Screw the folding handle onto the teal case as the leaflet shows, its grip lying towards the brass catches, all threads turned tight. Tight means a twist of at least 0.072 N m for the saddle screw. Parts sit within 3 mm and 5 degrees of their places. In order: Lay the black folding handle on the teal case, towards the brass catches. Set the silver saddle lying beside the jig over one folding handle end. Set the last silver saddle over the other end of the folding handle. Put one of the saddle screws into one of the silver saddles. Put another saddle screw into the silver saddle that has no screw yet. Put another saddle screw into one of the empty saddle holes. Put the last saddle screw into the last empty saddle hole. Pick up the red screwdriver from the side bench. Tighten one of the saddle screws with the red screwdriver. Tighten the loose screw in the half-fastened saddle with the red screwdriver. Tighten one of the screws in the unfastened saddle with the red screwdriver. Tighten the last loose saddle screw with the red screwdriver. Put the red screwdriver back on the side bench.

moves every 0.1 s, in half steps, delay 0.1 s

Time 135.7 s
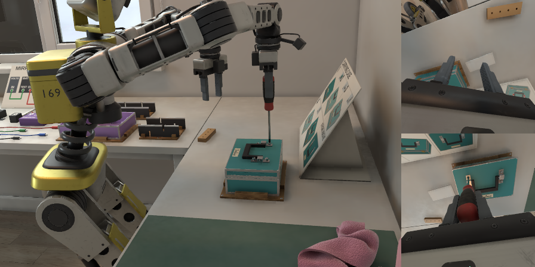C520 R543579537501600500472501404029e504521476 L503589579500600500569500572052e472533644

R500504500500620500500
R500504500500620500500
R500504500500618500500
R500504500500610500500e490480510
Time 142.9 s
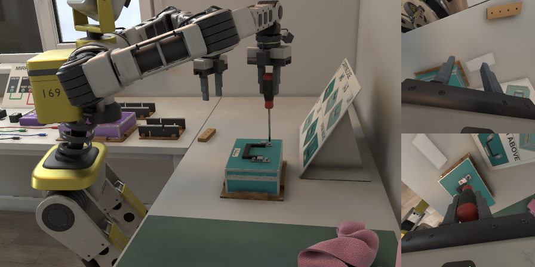C520 R543577537500600501588500452029e505526475 L504589579500600500569500572052e472533644

R500500500500382500500
R500500500500384500500
R500500500500384500500
R500498500500382500500e500502502
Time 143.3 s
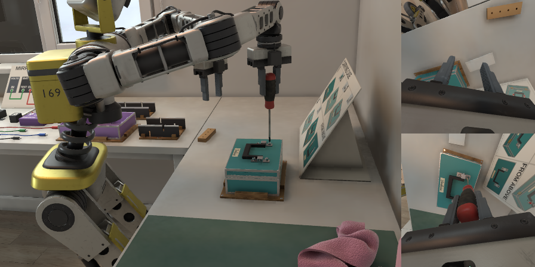C520 R543578537500600501597500526029e506528475 L504589579500600500569500572052e472533644

R500498500498382500500
R498500500498382500500
R498504502500382500500
R500506500500390500500
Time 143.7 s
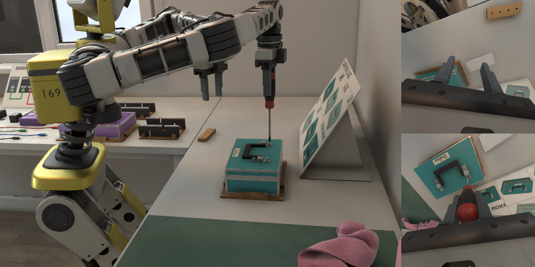C520 R543578537499600500531501595029e506529476 L504589579500600500569500572052e472533644

R500508500500430500500
R500510500500482500500
R500506500500544500500
R500504500500594500500
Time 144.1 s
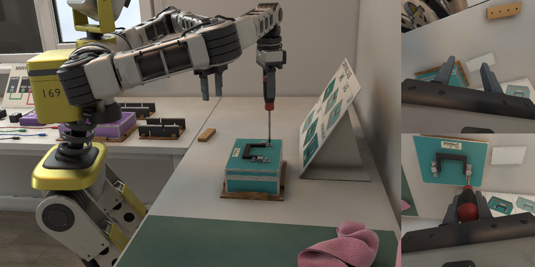C520 R543579537500600500496500600029e507531476 L504589579500600500569500572052e472533644

R500504500500614500500
R500504500500618500500
R500504500500620500500
R500504500500620500500e498488500
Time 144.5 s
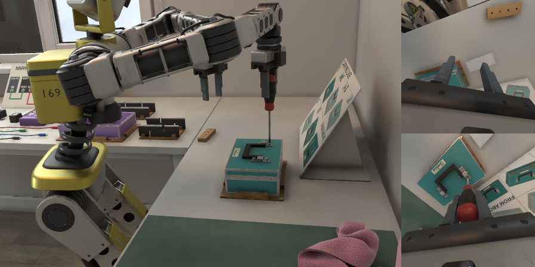C520 R543579537500600500571500570029e506530476 L503589579500600500569500572052e472533644

R500504500502620500500
R500504500502620500500
R502504500502618502500
R502504500500618500500
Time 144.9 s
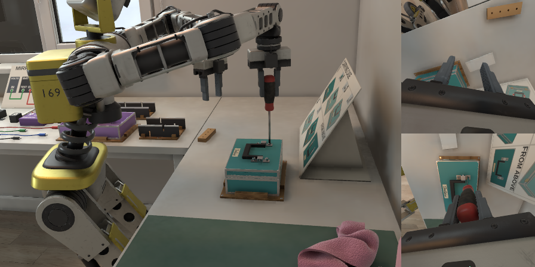C520 R543579537500600501600500501029e506528475 L503589579500600500569500572052e472533644

R500504500500620500500
R500504500500620500500
R500504500502620500500e496484500
R500504500500620500500
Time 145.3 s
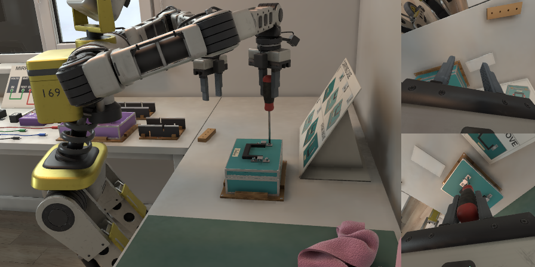C520 R543579537500600501556501417029e505526475 L503589579500600500569500572052e472533644

R500504502500620500500
R500504502500618500500
R500504500500618498500
R500504500500620498500
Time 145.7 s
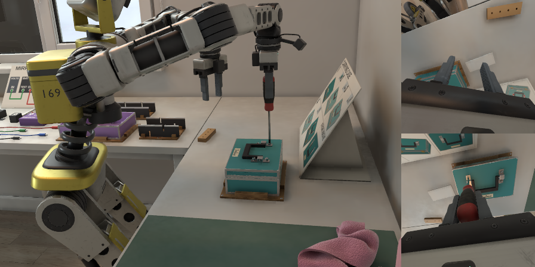C520 R543579537500600500482500402029e504523476 L503589579500600500569500572052e472533644

R500504500500620500500
R500504500500618500500
R500504502500618498500
R500504502500612498500
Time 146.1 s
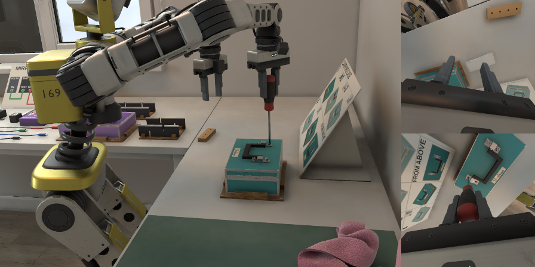C520 R543579537501600500408501460029e503520477 L504589579500600500569500572052e472533644

R500504500500572500500
hold
hold
hold
